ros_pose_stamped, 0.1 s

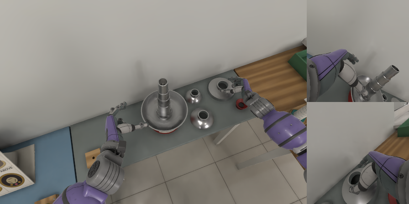R 805 -250 59, 58 58 -58, 70 -71 0, 46, tips 15 6 125, 15 88 126, 6 44 74, -10 40 66. L 623 209 288, 52 -67 -53, -78 -63 3, 93, tips 15 7 124, 24 -101 125, 7 -101 125, -10 -40 66. Base. Camera 377 139 825, 47 -1 -88, -16 -98 -8
right_pose: {position: {x: 0.8055, y: -0.2503, z: 0.0590}, orientation: {x: -0.822, y: -0.335, z: -0.425, w: 0.176}}
right_gripper: {position: 0.0455}
right_thumb: {thumb_x: 0.0154, thumb_y: 0.0055, thumb_z: 0.1245}
right_index: {index_x: 0.0153, index_y: 0.0884, index_z: 0.1257}
right_middle: {middle_x: 0.0063, middle_y: 0.0437, middle_z: 0.0738}
right_ring: {ring_x: -0.0096, ring_y: 0.0404, ring_z: 0.0657}
left_pose: {position: {x: 0.6234, y: 0.2094, z: 0.2878}, orientation: {x: 0.792, y: -0.373, z: 0.430, w: 0.220}}
left_gripper: {position: 0.0934}
left_thumb: {thumb_x: 0.0147, thumb_y: 0.0074, thumb_z: 0.1245}
left_index: {index_x: 0.0240, index_y: -0.1009, index_z: 0.1255}
left_middle: {middle_x: 0.0066, middle_y: -0.1011, middle_z: 0.1252}
left_ring: {ring_x: -0.0099, ring_y: -0.0402, ring_z: 0.0661}
base: {forward: 0.0000, left: 0.0000, turn_left: 0.000}

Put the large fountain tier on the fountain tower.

right_pose: {position: {x: 0.8104, y: -0.2438, z: 0.0462}, orientation: {x: -0.822, y: -0.335, z: -0.426, w: 0.176}}
right_gripper: {position: 0.0408}
right_thumb: {thumb_x: 0.0154, thumb_y: 0.0111, thumb_z: 0.1244}
right_index: {index_x: 0.0153, index_y: 0.0835, index_z: 0.1256}
right_middle: {middle_x: 0.0054, middle_y: 0.0437, middle_z: 0.0742}
right_ring: {ring_x: -0.0106, ring_y: 0.0404, ring_z: 0.0662}
left_pose: {position: {x: 0.6233, y: 0.2093, z: 0.2879}, orientation: {x: 0.792, y: -0.373, z: 0.430, w: 0.221}}
left_gripper: {position: 0.0936}
left_thumb: {thumb_x: 0.0149, thumb_y: 0.0080, thumb_z: 0.1244}
left_index: {index_x: 0.0239, index_y: -0.1015, index_z: 0.1255}
left_middle: {middle_x: 0.0066, middle_y: -0.1017, middle_z: 0.1251}
left_ring: {ring_x: -0.0099, ring_y: -0.0402, ring_z: 0.0662}
